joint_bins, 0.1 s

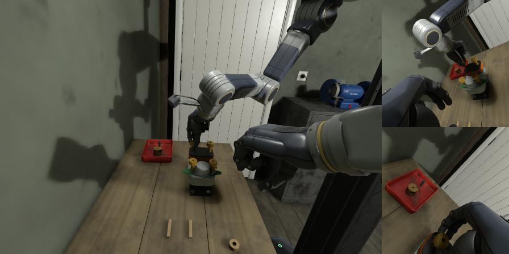R joints -23 38 -26 58 -17 -113 117, 483 -45 135, 0 0 -100, 19 -98 0, 18, tips 13 31 123, 24 65 125, 6 64 125, -10 43 56, -22 42 51. L joints 86 18 -58 101 71 -97 -70, 396 245 227, 15 -27 -95, -47 82 -31, 32, tips 15 -23 124, 24 -70 126, 7 -70 125, -10 -40 66, -21 -39 60. Torso joints 785. Base. Camera 534 518 430, -6 -92 -39, -100 4 6

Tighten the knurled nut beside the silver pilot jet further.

128 128 128 128 128 128 128 57 128 127 128 128 129 128 128 129 128 128 128 128 128 128 128 128 128 128 128 128 128 128 85 128 128 128 128 128 128 128 128 128 128 128 128 128 128 128 128 128 128 128
